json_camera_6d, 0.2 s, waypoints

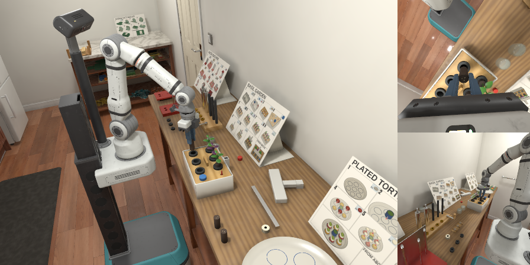R -35 34 1422, 10 85 51, 52 -48 71, 23. Base. Camera 920, -10 -85 -51
{"arm": {"position": [-0.035, 0.034, 1.422], "rotation": [-0.850, -0.193, 0.490, 0.517, -0.483, 0.707], "gripper": 0.023}, "base": [0.000, 0.000, 0.000]}

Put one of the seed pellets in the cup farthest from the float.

{"arm": {"position": [-0.033, 0.044, 1.427], "rotation": [-0.847, -0.200, 0.492, 0.522, -0.480, 0.705], "gripper": 0.019}, "base": [0.000, 0.000, 0.000]}
